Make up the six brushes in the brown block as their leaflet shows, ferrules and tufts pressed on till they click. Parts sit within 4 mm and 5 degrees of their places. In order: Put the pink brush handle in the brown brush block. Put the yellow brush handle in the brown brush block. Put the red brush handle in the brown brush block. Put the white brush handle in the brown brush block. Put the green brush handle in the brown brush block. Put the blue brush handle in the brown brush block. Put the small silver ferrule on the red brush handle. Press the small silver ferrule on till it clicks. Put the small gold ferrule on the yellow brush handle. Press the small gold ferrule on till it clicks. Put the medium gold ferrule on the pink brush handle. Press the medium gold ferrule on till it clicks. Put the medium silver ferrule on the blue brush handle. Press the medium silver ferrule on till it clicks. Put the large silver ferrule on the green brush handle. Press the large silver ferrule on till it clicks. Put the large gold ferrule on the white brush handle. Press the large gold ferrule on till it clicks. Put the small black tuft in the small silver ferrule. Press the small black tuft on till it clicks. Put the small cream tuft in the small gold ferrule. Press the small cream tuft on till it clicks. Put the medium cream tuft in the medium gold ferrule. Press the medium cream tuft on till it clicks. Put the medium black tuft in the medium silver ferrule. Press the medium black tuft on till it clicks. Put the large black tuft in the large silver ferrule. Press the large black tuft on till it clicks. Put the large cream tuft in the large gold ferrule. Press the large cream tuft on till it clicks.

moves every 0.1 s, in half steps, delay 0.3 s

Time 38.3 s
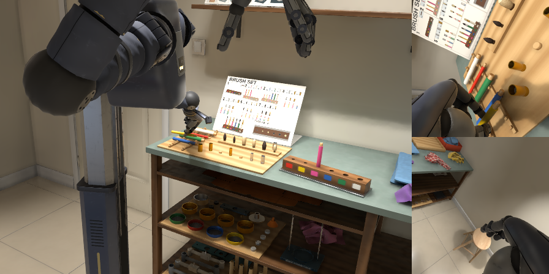C519 R523514400500600500600500491096t515488623i521606624m504606625r487607622l472604602e452528386 L489636656460589524446499416001t515465625i516442626m507457569r490459561l479460555e419578596

L587462467473510481500e543518539
L587464467473510481500e547520534
L585464469473512479500e549520530
L583468469473512477500e543512539
L581470471473512479500e543508539
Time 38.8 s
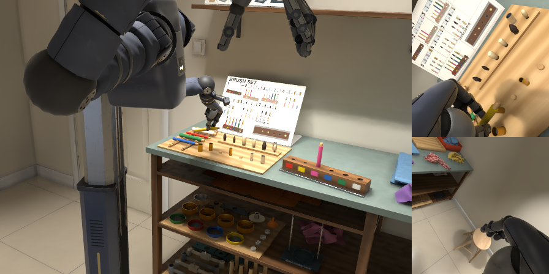C519 R523514400500600500600500491096t515488623i521606624m504606625r487607622l472604602e452528386 L513626646477597506438491422001t515465625i516442626m507457569r490459561l479460555e428582607

L579472471471512479500e547512528
L577472471471510479500e549516518
L577474471471510479500e551518514
L577474471473512477500e550518510
L577476471473512477500
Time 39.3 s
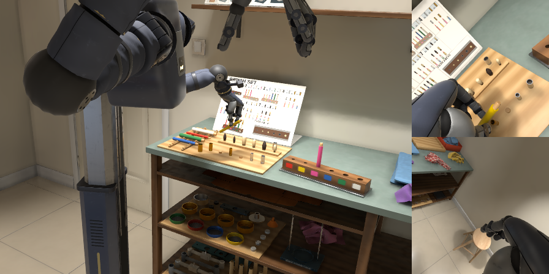C519 R523514400500600500600500491096t515488623i521606624m504606625r487607622l472604602e452528386 L536618637496598483427485433001t515465625i516442626m507457569r490459561l479460555e441586616

L577478471473510479500
L579480471473510479500
L581482471473512477500
L585484469473512477500
L587486467473510479500
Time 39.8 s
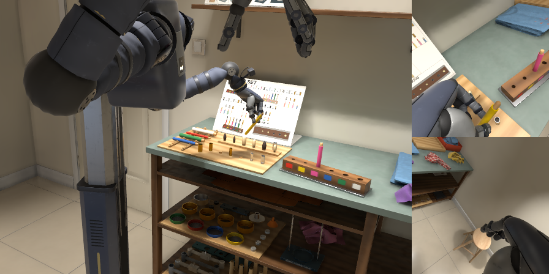C519 R523514400500600500600500491096t515488623i521606624m504606625r487607622l472604602e452528386 L558611628512590458418485445001t515465625i516442626m507457569r490459561l479460555e456591620

L589490467473510479500
L593494465473510479500
L593506463473510479500
L593520465475510481500
L581540469479508483500
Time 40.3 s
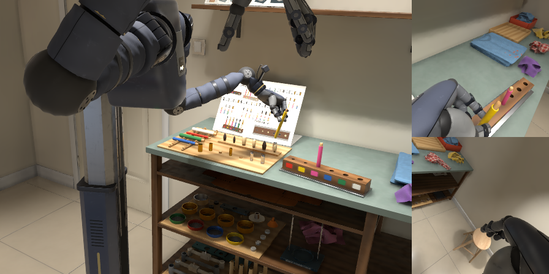C519 R523514400500600500600500491096t515488623i521606624m504606625r487607622l472604602e452528386 L582606619523573435410490458001t515465625i516442626m507457569r490459561l479460555e474595619

L561558476483506485500
L537566483486504488500
L516560491490502492500
L504542498496502496500
L500518500500500498500
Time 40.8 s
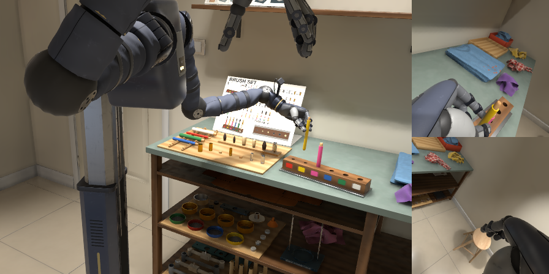C519 R523514400500600500600500491096t515488623i521606624m504606625r487607622l472604602e452528386 L604615610526554420406497467001t515465625i516442626m507457569r490459561l479460555e493596612

hold
hold
L500510500498500502500
L500520502
L500518502
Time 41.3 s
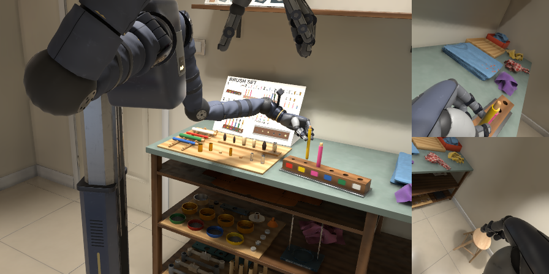C519 R523514400500600500600500491096t515488623i521606624m504606625r487607622l472604602e452528386 L605622609527550418405499468001t515465625i516442626m507457569r490459561l479460555e496597609

L500512502
L498510500
L498510500
hold
hold
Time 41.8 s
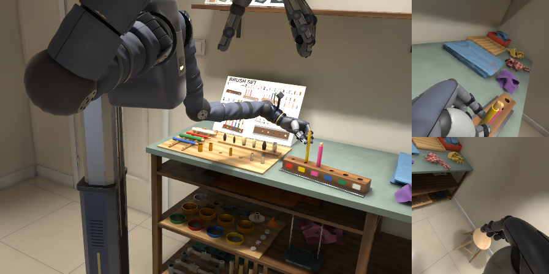C519 R523514400500600500600500491096t515488623i521606624m504606625r487607622l472604602e452528386 L605625610527550417405498468001t515465625i516442626m507457569r490459561l479460555e497597609

hold
L500510500
L500522500
L500532498498500500500
L500534498
L500530500
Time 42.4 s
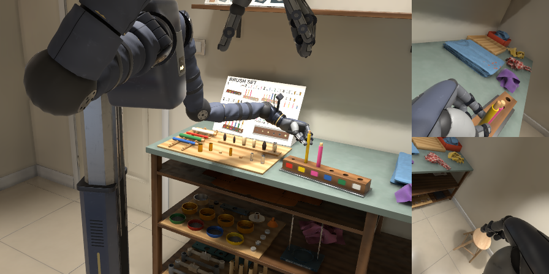C519 R523514400500600500600500491096t515488623i521606624m504606625r487607622l472604602e452528386 L605627610527550418405498468001t515465625i516442626m507457569r490459561l479460555e498597608

L500520500t501496499i500503499
L500510500t500499500i500501500
Lt500501500i500499500
Lt500502500i500498500
Lt500503500i500497500
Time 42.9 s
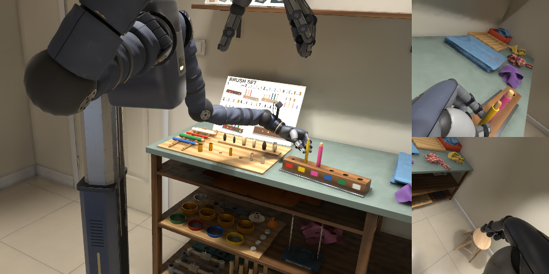C519 R523514400500600500600500491096t515488623i521606624m504606625r487607622l472604602e452528386 L605635609527549417405498468001t515465625i516442626m507457569r490459561l479460555e500597607

Lt500504500i499496500
Lt500504500i499495500m500500502r500500502l500500502
Lm500501503
Li500498499m500501503r500500502
Lm500500502r500500502l500500502
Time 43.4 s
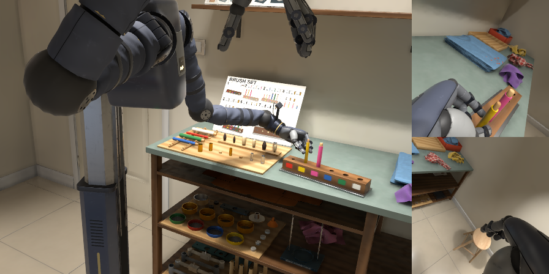C519 R523514400500600500600500491096t515488623i521606624m504606625r487607622l472604602e452528386 L605635609527549417405498468006t515469625i516439626m507457569r490459561l479460555e500597607

Lt501500500m500499502
Lr500500502
Ll500501501
hold
Ll501501501
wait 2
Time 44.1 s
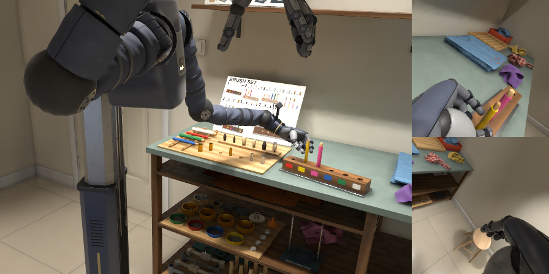C519 R523514400500600500600500491096t515488623i521606624m504606625r487607622l472604602e452528386 L605635609527549417405498468010t515471625i515435625m507456574r490459566l479461560e500597607

L496492510t500502499i500498500
L493482520
L489470530t500501500i500499500
L483464539t500501500i500499500
L462468547504500502500
L436480548508498506500t500501500
L418490551514494512500
L410498551519492515500
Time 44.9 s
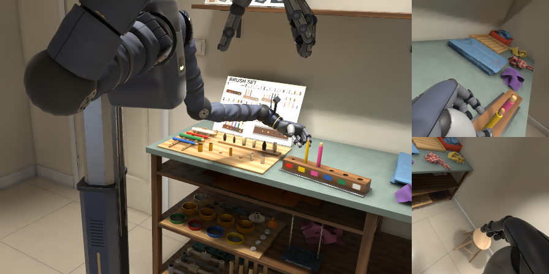C519 R523514400500600500600500491096t515488623i521606624m504606625r487607622l472604602e452528386 L602630616527549417405498468013t515473624i515434625m507456574r490459566l479461560e498596611

L410502551523490519500e417494517
L414506547527490521500
L419506543529490521500
L423506543527488521500
L425506543527488521500
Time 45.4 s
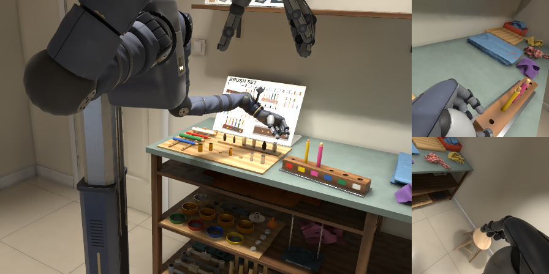C519 R523514400500600500600500491096t515488623i521606624m504606625r487607622l472604602e452528386 L579628631525566429409491460014t515473624i515433625m507456574r490459566l479461560e473595618

L429506540527490523500
L431506538527490523500
L433508538527490521500
L435510538529490521500
L437508540529488523500
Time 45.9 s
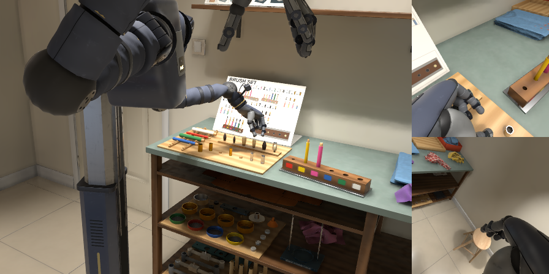C519 R523514400500600500600500491096t515488623i521606624m504606625r487607622l472604602e452528386 L559630642517585449416486448014t515473624i515433625m507456574r490459566l479461560e458591620

L437508540527488523500
L439510542527490521500
L439512544529490521500
L440512546529488521500
L440512548527488523500
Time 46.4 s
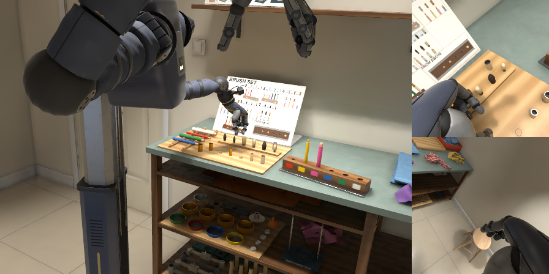C519 R523514400500600500600500491096t515488623i521606624m504606625r487607622l472604602e452528386 L541633654502597474425484436014t515473624i515433625m507456574r490459566l479461560e447587621

L440512550527488523500
L440514556529490521500
L438518560529490521500
L438518566529488523500
L440520572527488521500
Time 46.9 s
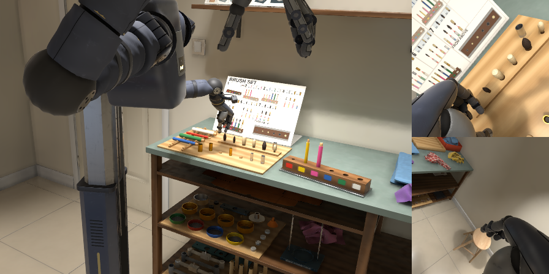C519 R523514400500600500600500491096t515488623i521606624m504606625r487607622l472604602e452528386 L524636668483599499435488425014t515473624i515433625m507456574r490459566l479461560e441584620

L448522574525490519500
L458522567521492517500
L472522555514494512500
L481522541510496506500
L491514520
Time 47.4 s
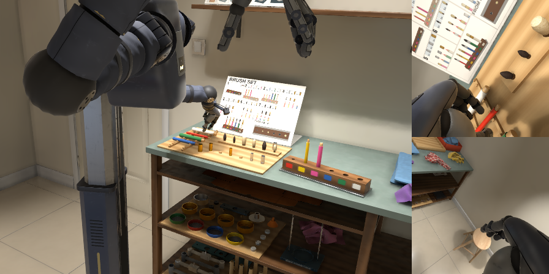C519 R523514400500600500600500491096t515488623i521606624m504606625r487607622l472604602e452528386 L507641687463591520445496416014t515473624i515433625m507456574r490459566l479461560e440583620

L496504506
L500500500
hold
L500502500t500497500i500503500
L500514498i500502500l500500499
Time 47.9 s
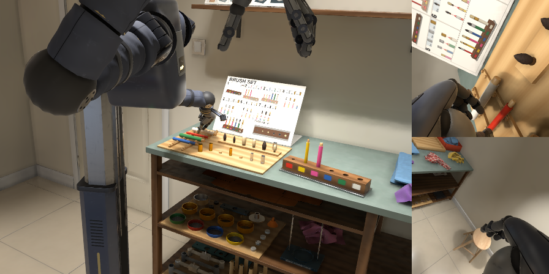C519 R523514400500600500600500491096t515488623i521606624m504606625r487607622l472604602e452528386 L502645696458587526448500415014t515473624i515433625m507456574r490459566l479461560e443584621

L502528498t500496499i500503499m500500498r500500498l500500498
L502530498t500499500i500501500m499500500r499500500l500499500
L500526498t500497499i500503499m500500499r500500499l500499499
L500520500t500501500i500499500m500500501r500500501l500500501
L500512500t500498500i500502500m500500499r500500499l500500499
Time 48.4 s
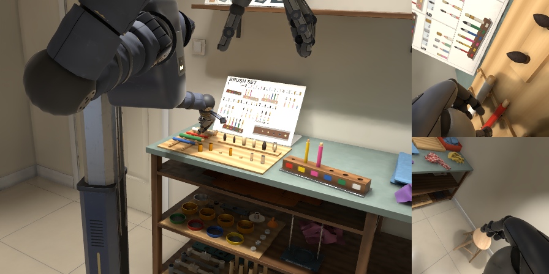C519 R523514400500600500600500491096t515488623i521606624m504606625r487607622l472604602e452528386 L502649696458587526448500415009t515470624i516436625m507456573r490459565l479461559e444585620

L500506500t500501501i500499501m500500501r500500501l500500501
Lt500498500i500502500m500500499r500500499l500500499
Lt500501500i500498500m500500502r500500501l500500501
Lt500497500i500503500
Lt500497501
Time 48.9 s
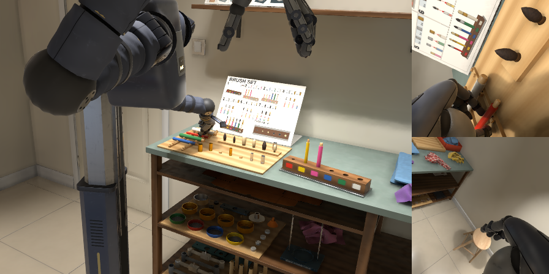C519 R523514400500600500600500491096t515488623i521606624m504606625r487607622l472604602e452528386 L502653696458587526448500415008t515469624i516437625m507456573r490460565l479461559e445586620

hold
Lt500496500i500504500
Lt500494499i500504500
Li500504500
Li500503499m500500499l501500499
Li501504498m500500497r500500498l501500498
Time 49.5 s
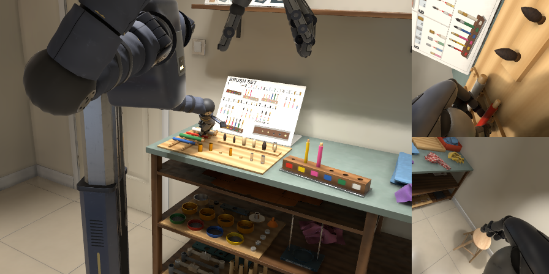C519 R523514400500600500600500491096t515488623i521606624m504606625r487607622l472604602e452528386 L502653696458587526448500415002t515466625i516440625m506456575r490460566l478461560e445586620

L500498500t501494498i501506498r500500497l500500497
L500488500m500500497r500500497
L500474500i501505499m500500497r500500497l500500498
L500456500e484484513
L500446500
